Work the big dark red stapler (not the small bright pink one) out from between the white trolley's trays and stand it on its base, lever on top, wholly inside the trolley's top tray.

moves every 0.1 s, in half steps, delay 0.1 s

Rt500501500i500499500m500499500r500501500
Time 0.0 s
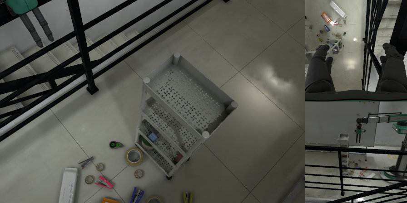C565 R425670391500600500434500576126t518426647i518574647m482574647r482426647e417608367

R510500499503508500500t500503501i500496502m500496502r500504502
R526500495506522497500t500513504i500481505m500481505r500519505
R541500492510534496500t500504500i500496500m500496500r500504500
R553498489514544498500
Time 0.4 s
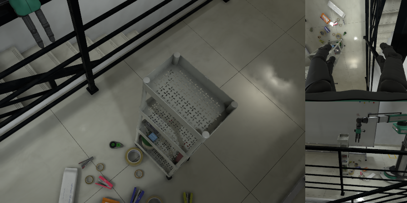C565 R428670390501600502441499581120t518431648i518567649m482567649r482433649e419608366

R566498485517554498500t500498498i500505497m500505497r500495497
R576496481520562498500t500502499i500499498m500499498r500501498
R580494477523566498500t500504499i500496499m500496499r500504499
R580492474524568499500t500506499i500496499m500496499r500504499
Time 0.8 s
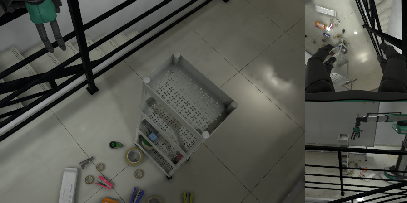C565 R442669388506599514478488597116t518433647i518566647m482566647r482434647e429608356

R582490473525568501500t500504500i500496500m500496500r500504500
R580488472525566501500t500503500i500495500m500495500r500505500
R579486467527566502500t500509500i500495500m500495500r500505500
R578484466530566505500t500509500i500495500m500495500r500505500
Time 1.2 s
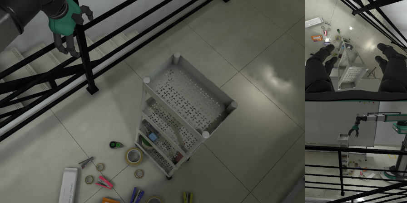C565 R463666381517594528534468588103t518440647i518559647m482559647r482441647e439608344

R579482462531564507500t500508500i500495500m500495500r500505500
R578482460531564507500t500506500i500494500m500494500r500506500
R575480457532564508500t500505500i500490500m500490500r500510500
R574478456535562508500t500505500i500494500m500494500r500506500
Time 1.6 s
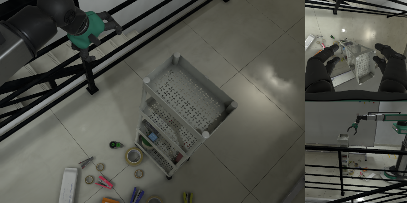C565 R481662373529588538573454551086t518451647i518553647m482553647r482447647e448608331

R572474452536560510500t500505500i500495500m500495500r500505500
R573474449539560510500t500506500i500495500m500495500r500505500
R571472444539558510500t500506500i500495500m500495500r500505500
R567470443541556511500t500506500i500494500m500494500r500506500
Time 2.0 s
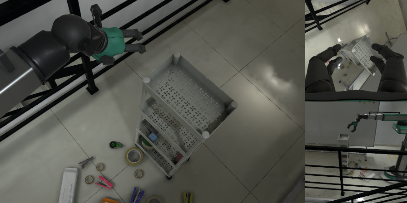C565 R498656362542578546589454498071t518458647i518545647m482545647r482455647e455608317

R564468440543556511500i500495500m500495500r500505500
R563468438545556513500t500504500i500494500m500494500r500506500
R562466434546554512500t500505500i500490500m500490500r500510500
R560464433549552512500t500505500i500495500m500495500r500505500
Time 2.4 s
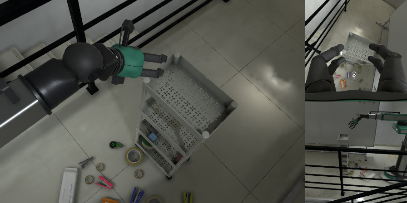C565 R513649348555567550581472448059t518463647i518539647m482539647r482462647e460608302

R556464428550548513500t500505500i500495500m500495500r500505500
R552462427552546512500t500504499i500494499m500494499r500506499
R548462431549544509500t500511497i500483496m500483496r500517496
R539466436544538509500t500503499i500496499m500496499r500504499
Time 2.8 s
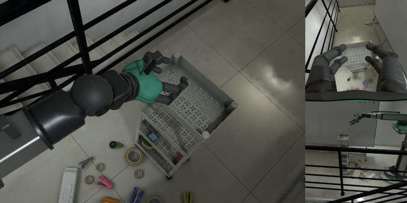C565 R524642334566555551560502420047t518469646i518532646m482532646r482468646e464608288

R532472446538530508500t500497501i500504501m500504501r500496501
R523476457531522504500
R515484472518514502500
R506494489507506502500
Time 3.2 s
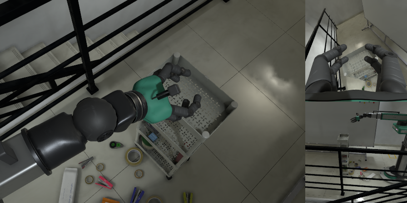C565 R532635321576543549538532413044t518470646i518530646m482530646r482470646e465608278

hold
hold
hold
R500504500
R500510500e500510500
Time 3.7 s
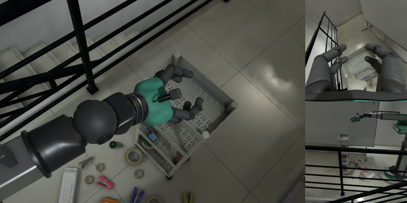C565 R533634320576543548536534413045t518469646i518531646m482531646r482469646e465608277

R500516500e500520500
R500524500e500526500
R500530500e500530500
R500536500e500536500
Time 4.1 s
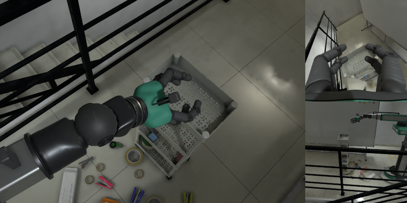C565 R533639320576543548536534413045t518469646i518531646m482531646r482469646e465611277

R500540500e500540500
R500546500e501542501
R500552500e503542503
R500552500e503542503
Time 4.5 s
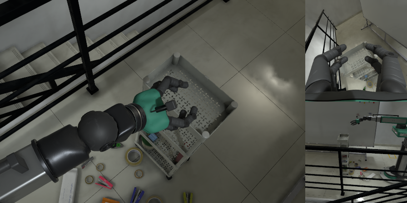C565 R533647320576543548536534413045t518469646i518531646m482531646r482469646e465620277

R500552500e501542501
R500550500e501542501
R500548500e500542500
R500548500e500542500
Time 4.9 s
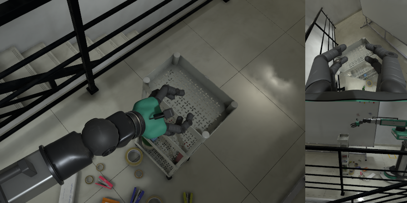C565 R533657320576544548536533413045t518469646i518531646m482531646r482469646e465630277

R500548500e500542500
R500548500e500542500
R500548500e500542500
R500548500e500542500
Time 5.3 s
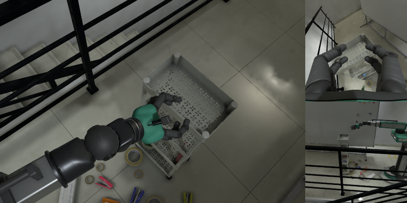C565 R533669320576544548536533413045t518469646i518531646m482531646r482469646e465640277

R500548500e500542500
R500548500e500542500
R500550500e501542501
R500550500e501542501
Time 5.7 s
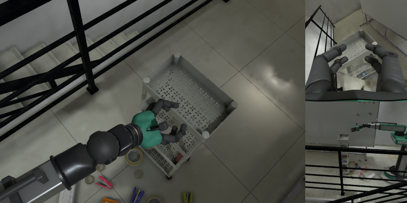C565 R533677320576544548536533413045t518469646i518531646m482531646r482469646e465650277

R500546500e500542500
R500546500e500542500
R500548500e500542500
R500550500e501542501
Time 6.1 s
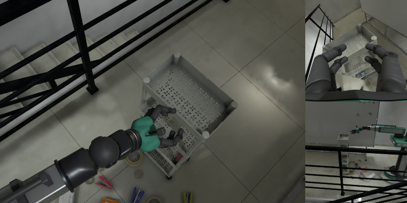C565 R533689320576544548536533413045t518469646i518531646m482531646r482469646e465660277

R500550500e501542501
R500548500e500542500
R500548500e500542500
R500548500e500542500
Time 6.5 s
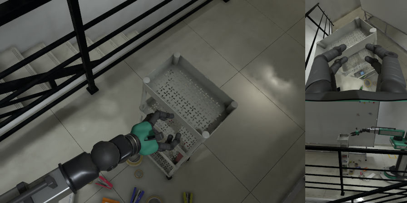C565 R533699320576544548536533413045t518469646i518531646m482531646r482469646e465670277

R500548500e500542500
R500548500e500542500
R500546500e500542500
R500546500e500542500
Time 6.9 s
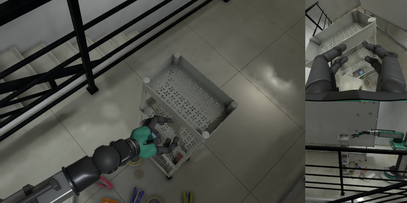C565 R533709320576544548536533413045t518469646i518531646m482531646r482469646e465680277

R500550500e501542501
R500548500e500542500
R500546500e500542500
R500548500e500542500
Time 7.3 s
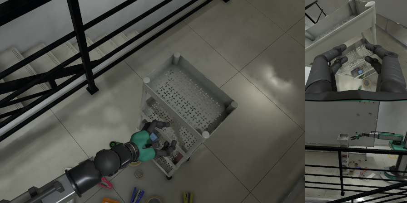C565 R533718320576544548536533413045t518469646i518531646m482531646r482469646e465690277

R500548500e501542501
R500546500e500542500
R500542500e499542499
R500536500e497542500
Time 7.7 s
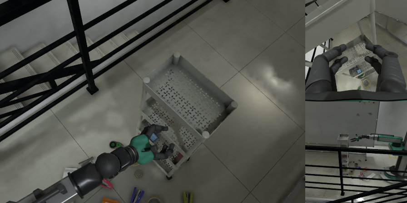C565 R533728320576544548536533413045t518469646i518531646m482531646r482469646e465700277

R500526500e497532500
R500518500e500520500
R500512500e500512500
Re500506500
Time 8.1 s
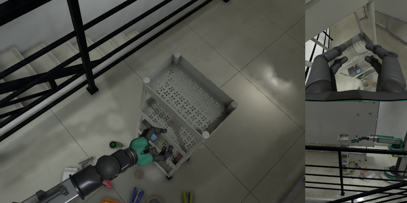C565 R533734320576543548536534413045t518469646i518531646m482531646r482469646e465707277

hold
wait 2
R500504500
R500508500e500510500
R500516500e500516500
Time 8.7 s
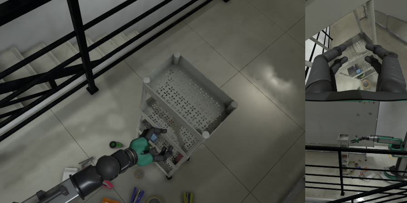C565 R533734320576543548536534413045t518469646i518531646m482531646r482469646e465708277

R500524500e500524500
R500530500e500532500
R500536500e500536500
R500544500e501540501
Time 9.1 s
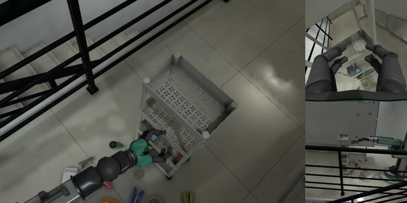C565 R533739320576543548536534413045t518469646i518531646m482531646r482469646e465713277

R500550500e501542501
R500556500e503542503
R500552500e501542501
R500550500e501542501
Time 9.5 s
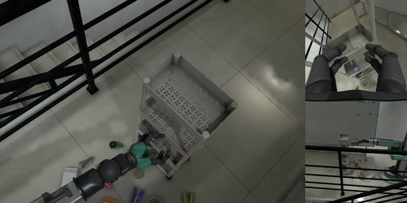C565 R533750320576544548536533413045t518469646i518531646m482531646r482469646e465723277

R500546500e500542500
R500548500e500542500
R500548500e500542500
R500548500e500542500
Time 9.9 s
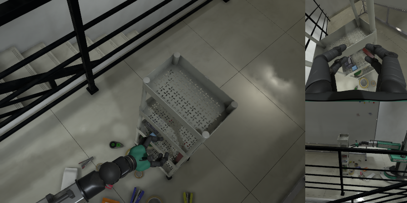C565 R533760320576544548536533413045t518469646i518531646m482531646r482469646e465733277

R500548500e500542500
R500548500e500542500
R500548500e500542500
R500548500e500542500
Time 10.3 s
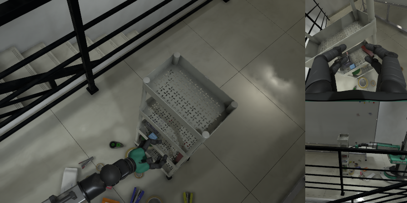C565 R533770320576544548536533413045t518469646i518531646m482531646r482469646e465743277

R500548500e500542500
R500550500e500542500
R500550500e500542500
R500548500e500542500
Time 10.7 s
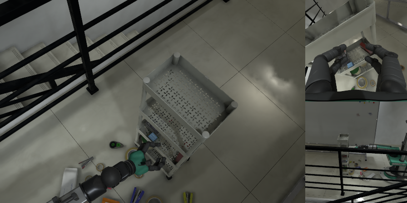C565 R533780320576544548536533413045t518469646i518531646m482531646r482469646e465753277

R500548500e500542500
R500548500e500542500
R500548500e500542500
R500548500e500542500
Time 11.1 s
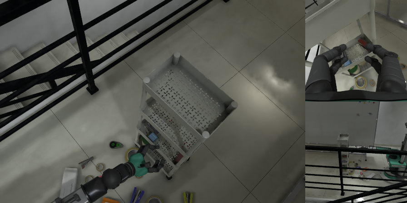C565 R533789320576544548536533413045t518469646i518531646m482531646r482469646e465763277

R500546500e500542500
R500548500e500542500
R500550500e500542500
R500548500e500542500
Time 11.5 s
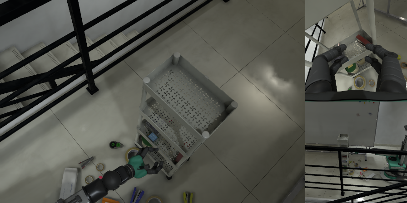C565 R533800320576544548536533413045t518469646i518531646m482531646r482469646e465773277

R500548500e500542500
R500548500e500542500
R500546500e500542500
R500542500e499542499
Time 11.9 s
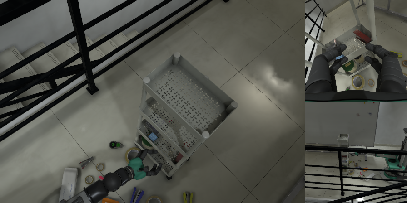C565 R533810320576544548536533413045t518469646i518531646m482531646r482469646e465783277

R500536500e496542498
R500528500e497534500
R500520500e499522499
R500510500e500512500
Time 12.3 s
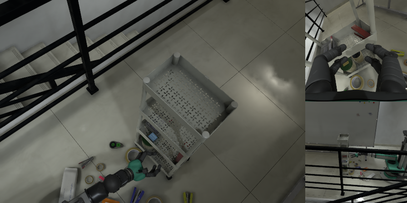C565 R533817320576543548536534413045t518469646i518531646m482531646r482469646e465792277

Re500504500
R500500500
hold
hold
R524486508503500492500
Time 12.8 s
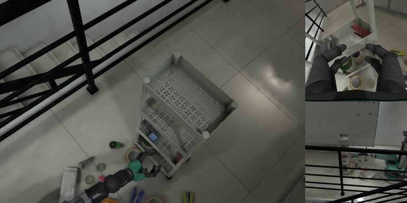C565 R533819320576543548536534413045t518469646i518531646m482531646r482469646e465793277

R547472519503500483500
R564472528496502479500
R569476536488502478500
R561490542481498482500
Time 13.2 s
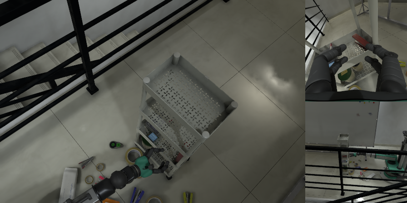C565 R544814325581534547539527412045t518469646i518531646m482531646r482469646e471793281

R548504540474496486500
R536512535471496489500
R527514529469494490500
R523514525468494492500
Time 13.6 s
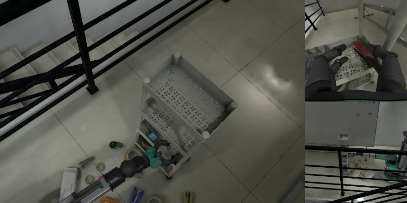C565 R554815334583535543544505410045t518469646i518531646m482531646r482469646e482793292

R522512523469494493500
R520512522470492495500
R521512519472490493500
R516508515476492495500
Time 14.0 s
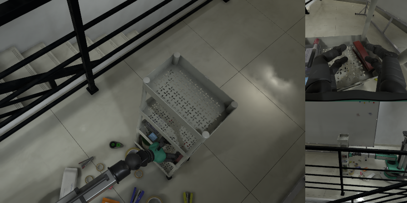C565 R559818338583540539549481415045t518469646i518531646m482531646r482469646e487793299

R512506510483494497500
R508504506490496498500
hold
hold
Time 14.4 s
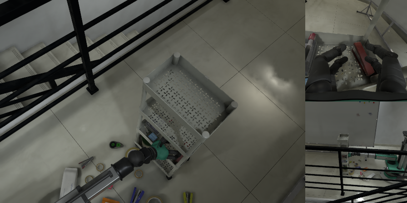C565 R562819340583542538552470420045t518469646i518531646m482531646r482469646e490793303

hold
R507504502493496501500
R514508503486492500500
R520510504482490498500
R523510504480488496500
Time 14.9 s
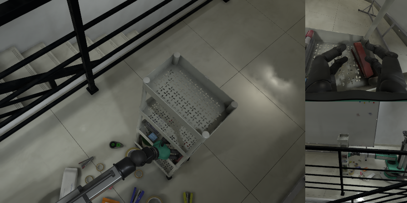C565 R564820341581544538555465424045t518469646i518531646m482531646r482469646e493793303

R527508505479488495500
R531508507480488494500
R532508511483486497500
R532510514486486500500
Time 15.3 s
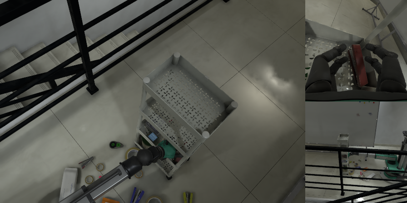C565 R570822342579547538560452436045t518469646i518531646m482531646r482469646e499793305

R527512511490486504500
R517514506496488507500
R508512503498492510500
R504510502500496508500
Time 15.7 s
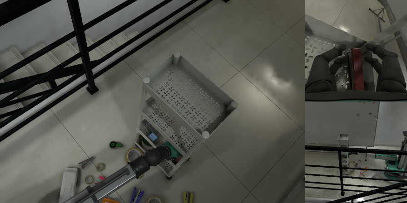C565 R575825345574552543567450445045t518469646i518531646m482531646r482469646e508793305

R501506499
hold
hold
Rt500504500i500496500m500496500r500504500
hold
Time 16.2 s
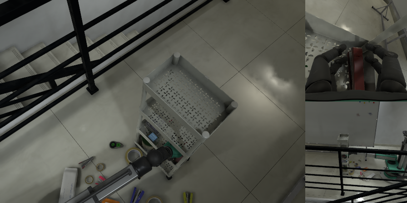C565 R575826344572554543569452446045t518469646i518531646m482531646r482469646e510793304

Rt500504500i500496500m500496500r500504500
Rt500504500i500496500m500496500r500504500
Rt500504500i500496500m500496500r500504500
Rt500504500i500496500m500496500r500504500
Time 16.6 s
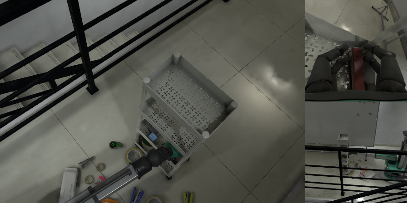C565 R575826344572554543569452446034t518475646i518526646m482526646r482475646e510793304

Rt500504500i500496500m500496500r500504500
Rt500504500i500496500m500496500r500504500
Rt500504500i500496500m500496500r500504500
Rt500504500i500496500m500496500r500504500
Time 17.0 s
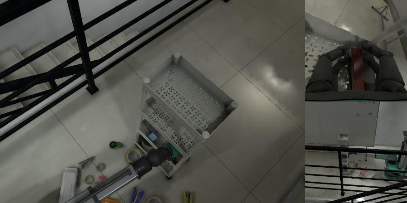C565 R575826344572554543569452446026t518480646i518521646m482522646r482479646e510793304

Rt500504500i500496500m500501500r500504500
Rt500504500i500496500m500501500r500499500
Rt500504500i500496500
Rt500504500i500496500
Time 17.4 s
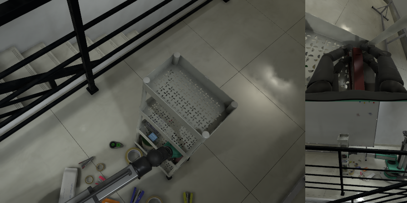C565 R575826344572554543569452446015t518485646i518516646m482522647r482480647e510793304

Rt500499500i500496500
Ri500496500
Ri500496500
Ri500496500
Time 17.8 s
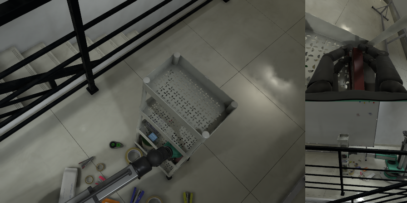C565 R575826344572554543569452446011t518485646i518512646m482523647r482479646e510793304

Ri500496500
Ri500496500
Ri500496500
Rt500505498i500494497m500491497r500508498
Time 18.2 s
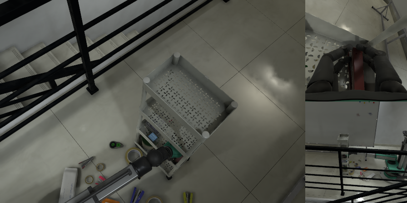C565 R575826344572554543569452446006t518485646i518507646m482523647r482479646e510793304

Rt500515493i500481489m500477491r500522491
Rt500523488i500472480m500466483r500533483
Rt500522489i500474482m500464482r500533482
Rm500466483
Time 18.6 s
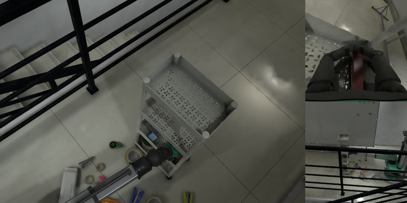C565 R575826345572554543569452446000t519490644i518498642m482519645r482485645e510793304

Rt500517491i500480487m500469485r500528486
Rt500519490i500478486m500467484r500529485
Rt500520489i500477484m500466483r500531483
Rt499519489i500478485m500468484r500529484
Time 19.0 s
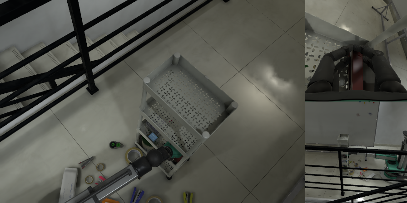C565 R575826344572554544569452446000t519490645i518499642m482519645r482485645e510793304

R496498507499496496500t499517491i500481488m500471487r500527487
R490492512497492491500t499516492i500483489m500473488r500524488
R484488515495490488500t500515492i500484490m500475489r500523489
R482484516493490484500t500514493i500485491m500476490r500522490
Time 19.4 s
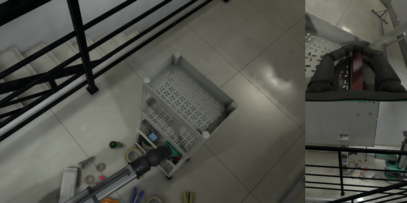C565 R573825346572552546569448449000t519489645i518499642m482519645r482484645e508793305

R477478519492488483500i500486492m500477491r500521491
R471476522492484480500t500513494
R465474521491484476500i500487493m500478491r500520491
R463472519491484473500
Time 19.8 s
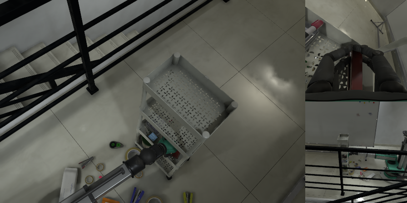C565 R569821350574545550566438458000t519489645i518499642m482518645r482484646e503793306

R458468514490484471500
R453466511490484471500t499513494m500479492
R443464498490486471500r500520491
R434466479491490473500i500488493
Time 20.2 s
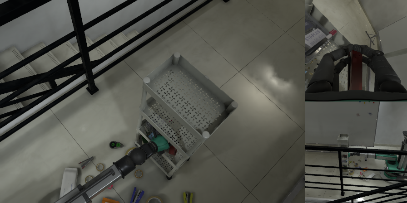C565 R558813354576532557553420473000t519489645i518499642m482518645r482484646e492793305

R429476457499494484500
R429486438507498499500
R437498430515504510500
R446508430519506520500
